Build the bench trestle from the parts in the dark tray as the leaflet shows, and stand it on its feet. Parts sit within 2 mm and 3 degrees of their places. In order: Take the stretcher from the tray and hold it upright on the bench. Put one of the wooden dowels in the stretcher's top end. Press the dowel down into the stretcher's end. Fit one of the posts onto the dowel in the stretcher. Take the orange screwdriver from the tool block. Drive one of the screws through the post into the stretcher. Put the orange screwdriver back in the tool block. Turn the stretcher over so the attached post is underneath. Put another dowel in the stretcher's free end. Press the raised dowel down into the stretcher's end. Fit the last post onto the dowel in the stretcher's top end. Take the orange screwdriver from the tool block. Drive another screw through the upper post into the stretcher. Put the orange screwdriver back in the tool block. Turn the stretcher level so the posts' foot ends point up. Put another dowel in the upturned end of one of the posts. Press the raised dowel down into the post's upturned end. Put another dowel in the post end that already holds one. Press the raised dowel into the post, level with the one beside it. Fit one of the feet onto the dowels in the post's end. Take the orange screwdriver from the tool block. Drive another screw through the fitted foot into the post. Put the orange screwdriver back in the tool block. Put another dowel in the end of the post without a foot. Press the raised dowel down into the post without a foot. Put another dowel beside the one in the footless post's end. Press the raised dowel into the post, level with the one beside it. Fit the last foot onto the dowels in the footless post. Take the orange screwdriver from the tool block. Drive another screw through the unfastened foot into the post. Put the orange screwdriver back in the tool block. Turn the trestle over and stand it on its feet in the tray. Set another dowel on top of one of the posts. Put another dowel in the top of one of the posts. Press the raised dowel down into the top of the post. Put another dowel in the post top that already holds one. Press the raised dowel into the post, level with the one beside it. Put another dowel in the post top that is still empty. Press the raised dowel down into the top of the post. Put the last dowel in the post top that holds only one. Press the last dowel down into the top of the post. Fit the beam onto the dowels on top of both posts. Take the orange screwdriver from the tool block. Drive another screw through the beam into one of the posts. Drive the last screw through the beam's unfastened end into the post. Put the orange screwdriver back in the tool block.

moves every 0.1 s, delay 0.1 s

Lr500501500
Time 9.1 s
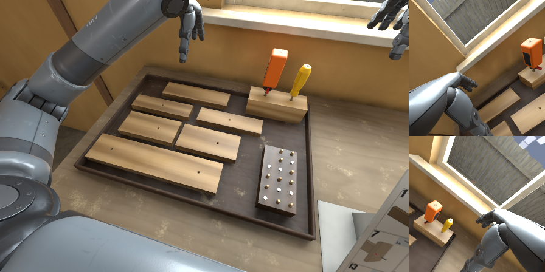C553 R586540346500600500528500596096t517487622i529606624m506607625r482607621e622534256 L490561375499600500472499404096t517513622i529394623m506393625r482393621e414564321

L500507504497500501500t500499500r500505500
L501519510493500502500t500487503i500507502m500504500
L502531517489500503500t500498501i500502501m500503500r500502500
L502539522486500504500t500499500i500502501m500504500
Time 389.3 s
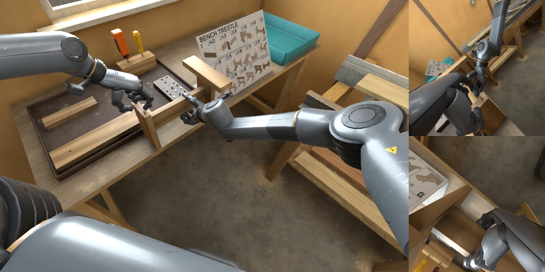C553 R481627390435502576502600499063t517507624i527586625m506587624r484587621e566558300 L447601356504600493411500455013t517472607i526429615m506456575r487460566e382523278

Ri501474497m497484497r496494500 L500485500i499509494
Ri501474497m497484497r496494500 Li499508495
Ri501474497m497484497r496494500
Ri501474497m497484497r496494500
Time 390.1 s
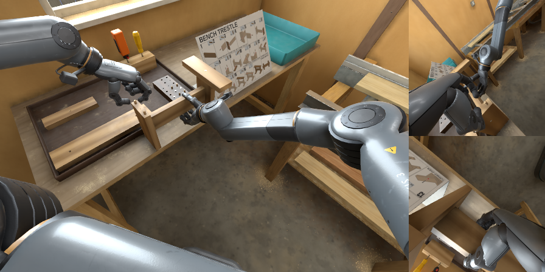C553 R481627390435502576502600499063t517507624i527587625m506587625r484587621e566559300 L447594356503600493411499455009t517472607i526436609m506456575r487460566e382523276

Ri501474497m497484497r496494500 Lt500505507i501492509m500499509r500501504
Ri501474497m497484497r496494500 Lt499520515i502476516m500487532r501501521
Ri501474497m497484497r496494500 Lt500530515i503469513m500458546r499477547
Ri501474497m497484497r496494500 Lt500531508i502473505m500446537r496442549
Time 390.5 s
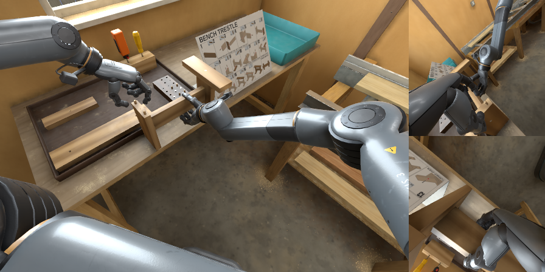C553 R481627390435502576502600499063t517507624i527587625m506587625r484587621e566559300 L447594356503600493411499455022t517478615i526425620m506455588r487462574e382523276

Ri501474497m497484497r496494500 Lt501522500i502482498m500453516r495440530
Ri501474497m497484497r496494500 Lt500512498m500473502r496458507
Ri501474497m497484497r496494500 Lr498482498
Ri501474497m497484497r496494500 Lm500495500r499491499
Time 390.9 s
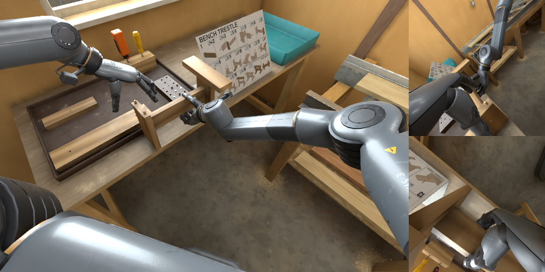C553 R481627390435502576502600499063t517507624i527587625m506587625r484587621e566559300 L447594356503600493411499455096t517512622i529395624m506396625r483399622e382523276

Ri501474497m497484497r496494500 Lm500498500
Ri501474497m497484497r496494500
Ri501474497m497484497r496494500 L493501505500497500500t500496502i499509502m500505500r501506500
Ri501474497m497484497r496494500 L481503514500490500500t500490502i499515502m500511500r501511500
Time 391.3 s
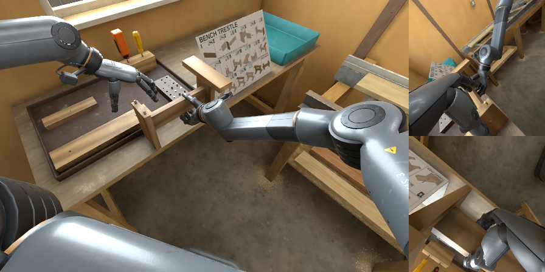C553 R481627390435502576502600499063t517507624i527587625m506587625r484587621e566559300 L447594356503600493411499455096t517513622i529394623m506393625r482393621e382523276

Ri501474497m497484497r496494500 L468505523500483501500t500489502i499515501m500512500r501511500
Ri501474497m497484497r496494500 L458507530500478501500t500488501m500512500r501511500
Ri501474497m497484497r496494500 L453509533501475501500t500492500m500505500r500504500
Ri501474497m497484497r496494500 L451510533501473501500m500505500r500504500
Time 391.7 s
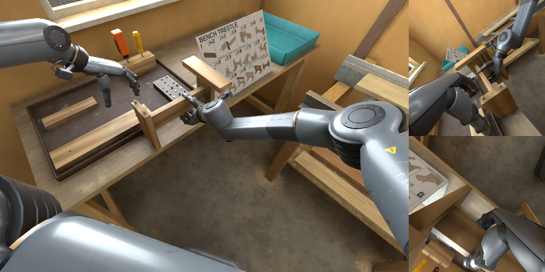C553 R481627390435502576502600499063t517507624i527587625m506587625r484587621e566559300 L432597367504600494427498432073t517499626i527411625m506408625r483407621e382523275

Ri501474497m497484497r496494500 L450512531501473501500t500503499i500502500m500501500r500503500
Ri501474497m497484497r496494500 L449515529501473501500t500488501i499510500m500508500
Ri501474497m497484497r496494500 L449518527501474502500t500498500i500499500m500501500
Ri501474497m497484497r496494500 L449521525501474502500t501487500i500505500m500504500
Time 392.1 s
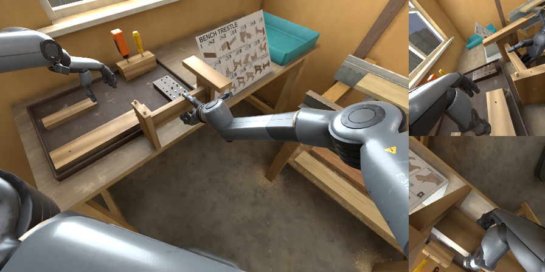C553 R481627390435502576502600499063t517507624i527587625m506587625r484587621e566559300 L413601378504600496455498411067t517496625i527414625m506411625r484410621e382523277

Ri501474497m497484497r496494500 L450523523501473501500t500504499i501495500m500497500
Ri501474497m497484497r496494500 L449526521501473501500m500498500
Ri501474497m497484497r496494500 L449528519501473502500
Ri501474497m497484497r496494500 L449530516501473502500e507507523
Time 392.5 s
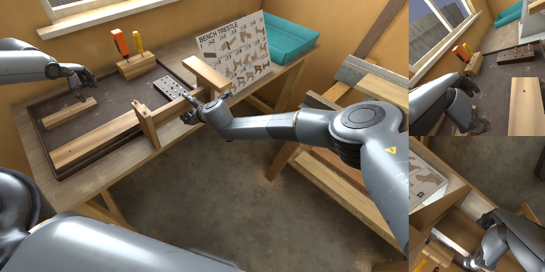C553 R481627390435502576502600499063t517507624i527587625m506587625r484587621e566559300 L388612389503600498498498400065t517494624i527412625m506411625r484411621e383525284

Ri501474497m497484497r496494500 L451530515501474501500e509509526
Ri501474497m497484497r496494500 L452530514501474501500e511512528
Ri501474497m497484497r496494500 L450535511500473502500
Ri501474497m497484497r496494500 L452534512501474502500
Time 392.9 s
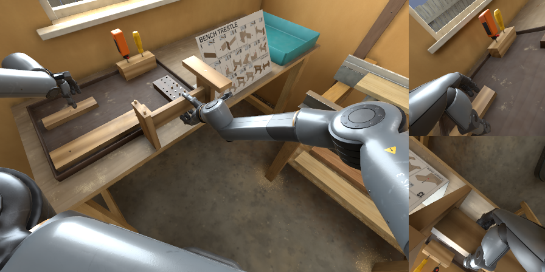C553 R481627390435502576502600499063t517507624i527587625m506587625r484587621e566559300 L367626394503600499537498407067t517495624i527412625m506411625r484411621e387529295

Ri501474497m497484497r496494500 L457531510501477502500
Ri501474497m497484497r496494500 L469522508501483502500
Ri501474497m497484497r496494500 L481513505501489501500
Ri501474497m497484498r496494500 L490507503501494501500
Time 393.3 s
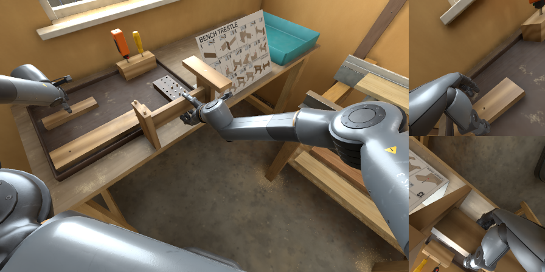C553 R481627390435502576502600499063t517507624i527586625m506587625r484587621e566559300 L352636397501600500561499421067t517495624i527412625m506411625r484411621e393540306

Ri501474497m497484497r496494500 L495504502500497501500
Ri501474497m497484497r496494500
Ri501474497m497484497r496494500
Ri501474497m497484497r496494500
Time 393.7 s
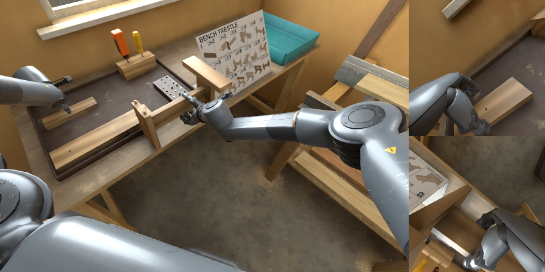C553 R481627390435502576502600499063t517507624i527587625m506587625r484587621e566559300 L349638398500600500566500425067t517495624i527412625m506411625r484411621e395542308

Ri501474497m497484497r496494500
Ri501474497m497484497r496494500
Ri501474497m497484497r496494500
Ri501474497m497484497r496494500 L500502501
Ri501474497m497484497r496494500 L501505500
Ri501474497m497484497r496494500 L502510500
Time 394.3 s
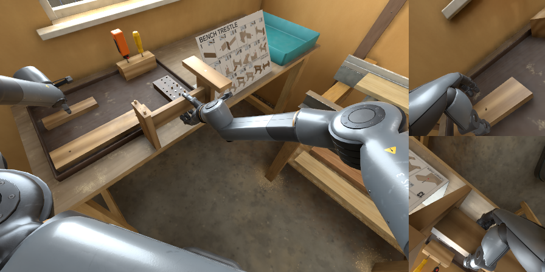C553 R481627390435502576502600499063t517507624i527587625m506587625r484587621e566559300 L349639398500600500566500425067t517495624i527412625m506411625r484411621e395543309

Ri501474497m497484497r496494500 L501516500
Ri501474497m497484497r496494500 L500519501
Ri501474497m497484497r496494500 L500518501
Ri501474497m497484497r496494500 L500515500
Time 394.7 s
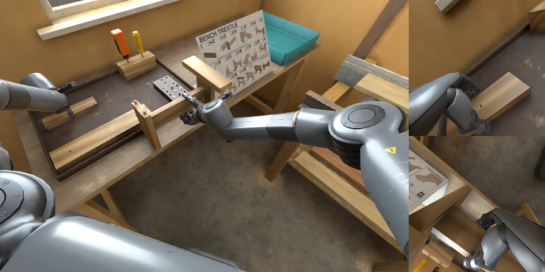C553 R481627390435502576502600499063t517507624i527587625m506587625r484587621e566559300 L350645398500600500565500424067t517495624i527412625m506411625r484411621e396547310

Ri501474497m497484497r496494500 L500510500
Ri501474497m497484497r496494500 L500506501
Ri501474497m497484497r496494500
Ri501474497m497484497r496494500
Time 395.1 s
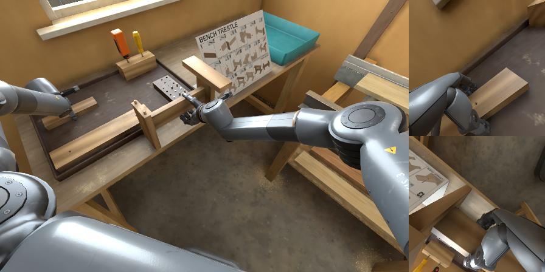C553 R481627390435502576502600499063t517507624i527587625m506587625r484587621e566559300 L350649398500600500566500425067t517495624i527412625m506411625r484411621e397550311

Ri501474497m497484497r496494500 Lt500499500m500502500r500501500
Ri501474497m497484497r496494500 Lt500496500i500503500m500505500r500504500
Ri501474497m497484497r496494500
Ri501474497m497484497r496494500 Li500503500m500505500r500504500
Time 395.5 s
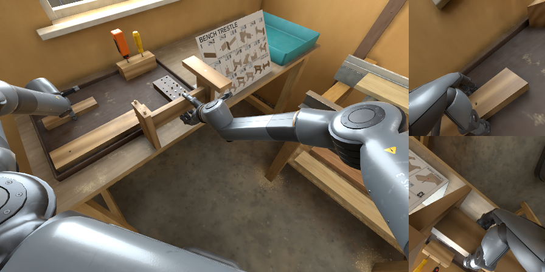C553 R481627390435502576502600499063t517507624i527587625m506587625r484587621e566559300 L350649398500600500566500424064t517494624i527413625m506414625r484413621e397550311

Ri501474497m497484497r496494500 L499501500t500496500i500503500m500505500r500505500
Ri501474497m497484498r496494500 Li500503500m500501500
Ri501474497m497484498r496494500 Lt500496500i500504500m500499500r500505500
Ri501474497m497484497r496494500 Lt500501500i500504500r500500499
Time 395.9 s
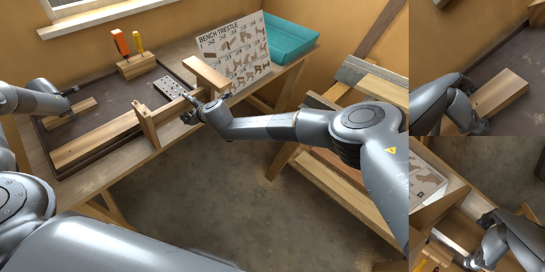C553 R481627390435502576502600499063t517507624i527587625m506587625r484587621e566559300 L350649398500600500566500424058t517492624i527417625m506417625r484418621e397550311

Ri501474497m497484497r496494500 Lt500495500i500502500m500502500r500501499
Ri501474497m497484497r496494500 Lt501476497i499512499m500508499r500503499
Ri501474497m497484497r496494500 Lt503458490i498521496m500513497r500506500
Ri501474497m497484497r496494500 Lt504452486i498526495m500514497r501507500
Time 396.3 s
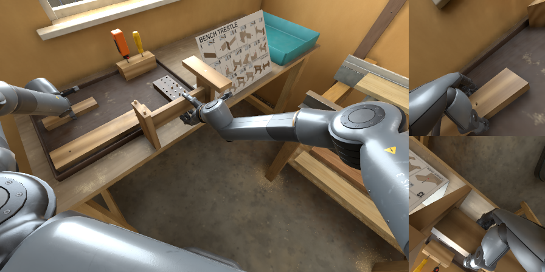C553 R481627390435502576502600499063t517507624i527587625m506587625r484587621e566559300 L350649398500600500566500424056t517490624i527418625m506418625r484418621e397550311

Ri501474497m497484497r496494500 Lt505451484i498528493m500516496
Ri501474497m497484497r496494500 Lm500517496r501508499
Ri501474497m497484497r496494500
Ri501474497m497484497r496494500
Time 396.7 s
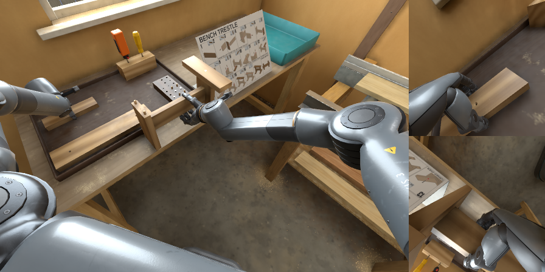C553 R481627390435502576502600499063t517507624i527587625m506587625r484587621e566559300 L350649398500600500566500425053t517489624i527419625m506419624r484419621e397550311

Ri501474497m497484497r496494500
Ri501474497m497484497r496494500
Ri501474497m497484497r496494500
Ri501474497m497484497r496494500
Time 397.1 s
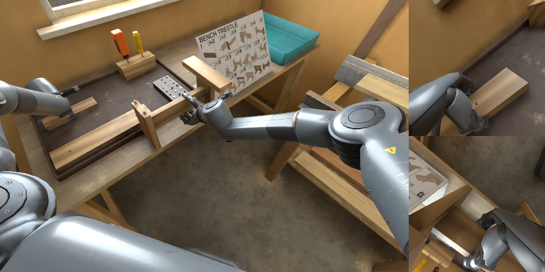C553 R481627390435502576502600499063t517507624i527587625m506587625r484587621e566559300 L350649398500600500566500425053t517489624i527419625m506419624r484419621e397550311

Ri501474497m497484497r496494500 L499501502
Ri501474497m497484497r496494500
Ri501474497m497484497r496494500
Ri501474497m497484497r496494500
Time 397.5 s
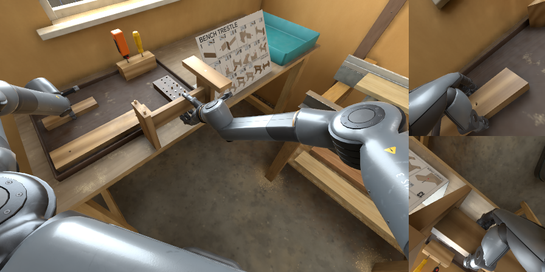C553 R481627390435502576502600499063t517507624i527587625m506587625r484587621e566559300 L350649398500600500566500425053t517489624i527419625m506419624r484419621e397551311

Ri501474497m497484497r496494500
Ri501474497m497484497r496494500
Ri501474497m497484497r496494500
Ri501474497m497484497r496494500
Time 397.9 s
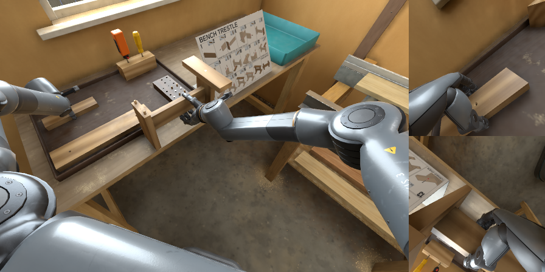C553 R481627390435502576502600499063t517507624i527587625m506587625r484587621e566559300 L350649398500600500566500425053t517489624i527419625m506419624r484419621e397551311

Ri501474497m497484497r496494500
Ri501474497m497484497r496494500
Ri501474497m497484497r496494500 L500499501
Ri501474497m497484497r496494500 L500496501
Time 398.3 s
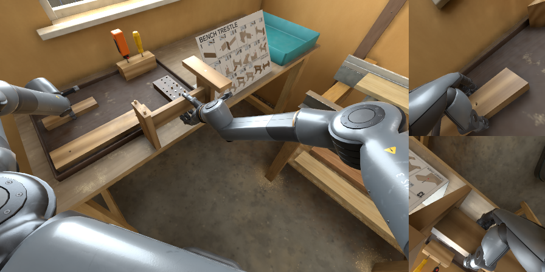C553 R481627390435502576502600499063t517507624i527587625m506587625r484587621e566559300 L350649398500600500566500425053t517489624i527419625m506419624r484419621e397551311

Ri501474497m497484497r496494500 L499490501
Ri501474497m497484497r496494500 L499484501
Ri501474497m497484497r496494500 L499476500
Ri501474497m497484497r496494500 L500471499
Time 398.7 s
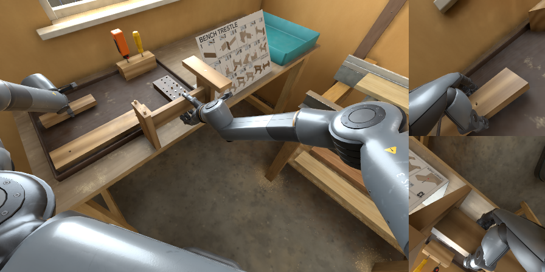C553 R481627390435502576502600499063t517507624i527587625m506587625r484587621e566559300 L350645398500600500566500424053t517489624i527419625m506419624r484419621e396548310

Ri501474497m497484497r496494500 L509471497500504499500
Ri501474497m497484497r496494500 L522474493500510499500
Ri501474497m497484497r496494500 L532473490500515500500
Ri501474497m497484497r496494500 L539468487500519500500
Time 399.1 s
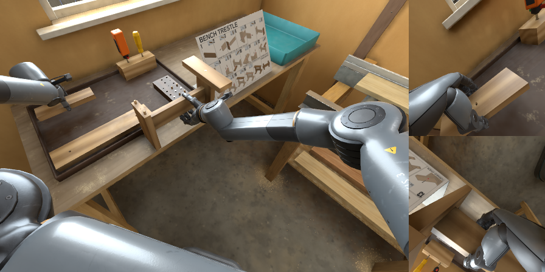C553 R481627390435502576502600499063t517507624i527586625m506587625r484587621e566559300 L356632396500600500558500419053t517489624i527419625m506419624r484419621e391538303

Ri501474497m497484497r496494500 L542465485499520500500
Ri501474497m497484497r496494500 L543465485499520500500
Ri501474497m497484497r496494500 L543465486499521499500
Ri501474497m497484497r496494500 L543465486499521499500
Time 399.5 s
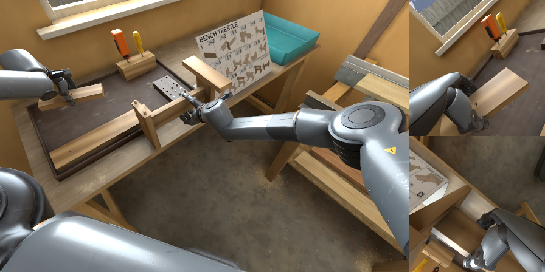C553 R481627390435502576502600499063t517507624i527587625m506587625r484587621e566559300 L374617390499600500532500405053t517489624i527419625m506419624r484419621e385528289

Ri501474497m497484497r496494500 L543464486500521499500
Ri501474497m497484497r496494500 L542463486500520500500
Ri501474497m497484497r496494500 L542462487499521500500
Ri501474497m497484497r496494500 L542462487499521500500
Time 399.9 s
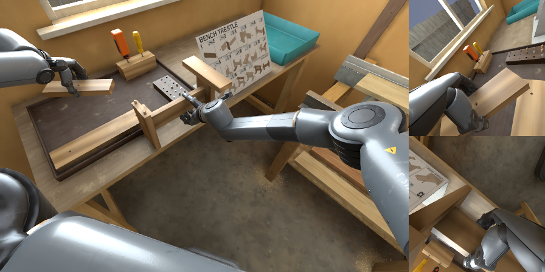C553 R481627390435502576502600499063t517507624i527587625m506587625r484587621e566559300 L389603385500600501506501400053t517489624i527419625m506419624r484419621e382524276

Ri501474497m497484497r496494500 L543464486499521499500e497503486
Ri501474497m497484497r496494500 L545466486499521499500e498503491
Ri501474497m497484497r496494500 L548471485499522500500
Ri501474497m497484497r496494500 L550478484499523500500
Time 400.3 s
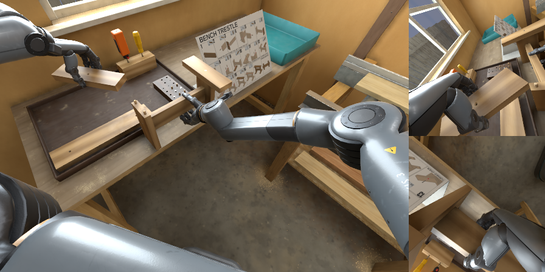C553 R481627390435502576502600499063t517507624i527587625m506587625r484587621e566559300 L411586378500600501471501404053t517489624i527419625m506419624r484419621e381524270

Ri501474497m497484497r496494500 L553487484499523500500
Ri501474497m497484497r496494500 L554497484499522500500
Ri501474497m497484497r496494500 L555504483499522500500
Ri501474497m497484497r496494500 L553509483499521499500
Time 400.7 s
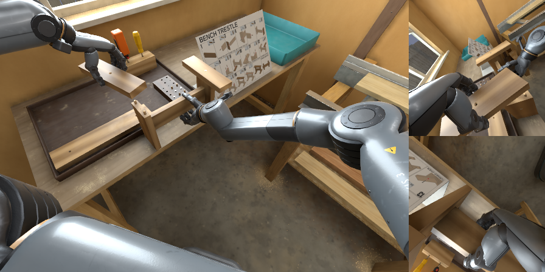C553 R481627390435502576502600499063t517507624i527586625m506587625r484587621e566559300 L433582371499600500441499419053t517489624i527419625m506419624r484419621e381523271

Ri501474497m497484497r496494500 L542509487499516499500
Ri501474497m497484497r496494500 L529507491500511500500
Ri501474497m497484497r496494500 L516503495500506500500
Ri501474497m497484498r496494500 L507501498
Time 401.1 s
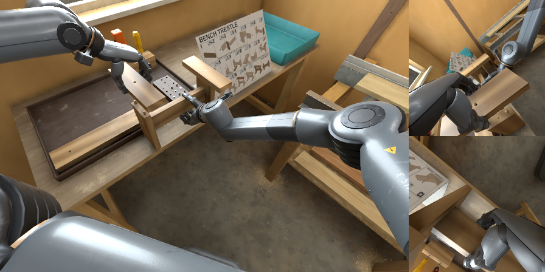C553 R481627390435502576502600499063t517507624i527586625m506587625r484587621e566559300 L448585366499600500426499433053t517489624i527419625m506419624r484419621e382522277

Ri501474497m497484497r496494500 L503500500500501499500
Ri501474497m497484497r496494500 L501500500
Ri501474497m497484497r496494500
Ri501474497m497484497r496494500
Ri501474497m497484497r496494500
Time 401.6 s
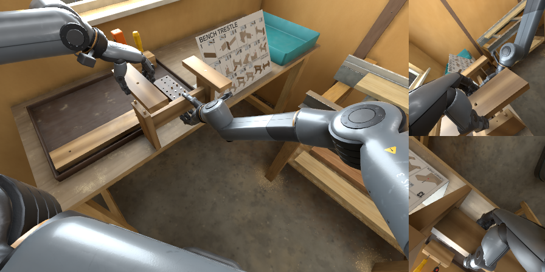C553 R481627390435502576502600499063t517507624i527587625m506587625r484587621e566559300 L450585365500600500424500435053t517489624i527419625m506419624r484419621e382522278

Ri501474497m497484497r496494500
Ri501474497m497484497r496494500
Ri501474497m497484497r496494500
Ri501474497m497484497r496494500
Ri501474497m497484497r496494500 L500499500
Ri501474497m497484497r496494500
Ri501474497m497484497r496494500
Ri501474497m497484497r496494500
Ri501474497m497484497r496494500
Ri501474497m497484497r496494500 L499503499
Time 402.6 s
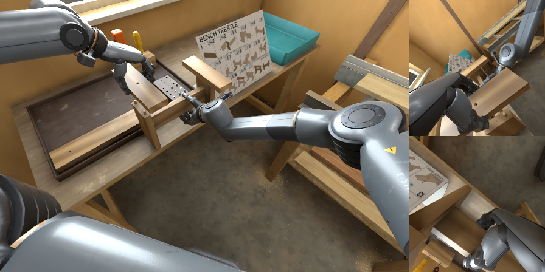C553 R481627390435502576502600499063t517507624i527587625m506587625r484587621e566559300 L450585365500600500424500435053t517489624i527419625m506419624r484419621e382522278

Ri501474497m497484497r496494500 L495512496499501500500
Ri501474497m497484497r496494500 L492519494
Ri501474497m497484497r496494500 L491521494499501501500
Ri501474497m497484497r496494500 L493519495
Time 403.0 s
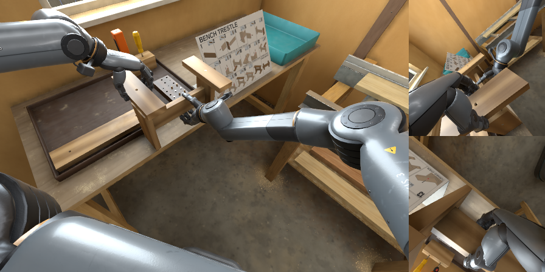C553 R481627390435502576502600499063t517507624i527587625m506587625r484587621e566559300 L448591363500600499424499435053t517489624i527419625m506419624r484419621e382522277

Ri501474497m497484497r496494500 L497516497
Ri501474497m497484497r496494500 L499511499
Ri501474497m497484497r496494500 L500507500
Ri501474497m497484497r496494500 L500503501
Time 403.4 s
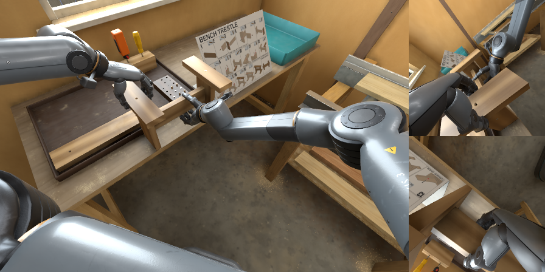C553 R481627390435502576502600499063t517507624i527586625m506587625r484587621e566559300 L447597361499600498423498436053t517489624i527419625m506419624r484419621e382523277

Ri501474497m497484497r496494500 L500501501
Ri501474497m497484497r496494500 L500501501
Ri501474497m497484497r496494500 L500502500
Ri501474497m497484497r496494500 L499503500
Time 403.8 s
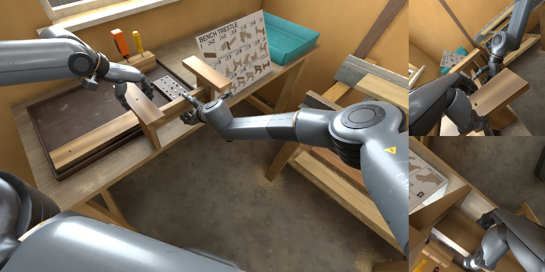C553 R481627390435502576502600499063t517507624i527587625m506587625r484587621e566559300 L447598362499600498423498436053t517489624i527419625m506419624r484419621e382523277

Ri501474497m497484497r496494500 L499504500
Ri501474497m497484497r496494500 L500505501
Ri501474497m497484497r496494500 L500505500
Ri501474497m497484497r496494500 L500504500
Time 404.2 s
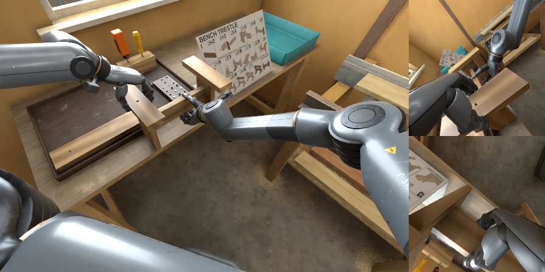C553 R481627390435502576502600499063t517507624i527587625m506587625r484587621e566559300 L447600362499600499423498436053t516489624i527420625m506419624r484419621e382523278

Ri501474497m497484497r496494500 L500504500t507451484i498527494r500507500
Ri501474497m497484497r496494500
Ri501474497m497484497r496494500
Ri501474497m497484497r496494500
Ri501474497m497484497r496494500 L500504500499500500500
Ri501474497m497484497r496494500
Ri501474497m497484497r496494500
Ri501474497m497484497r496494500
Ri501474497m497484497r496494500 L500505500
Ri501474497m497484497r496494500 L500507500
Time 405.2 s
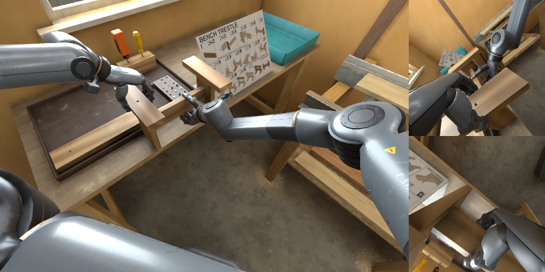C553 R481627390435502576502600499063t517507624i527587625m506587625r484587621e566559301 L447600362499600499423499436053t517489624i527420625m506419624r484419621e382523278

Ri501474497m497484497r496494500 L500509500
Ri501474497m497484497r496494500 L500511500
Ri501474497m497484497r496494500 L500512500
Ri501474497m497484497r496494500 Lt505451484r501507499
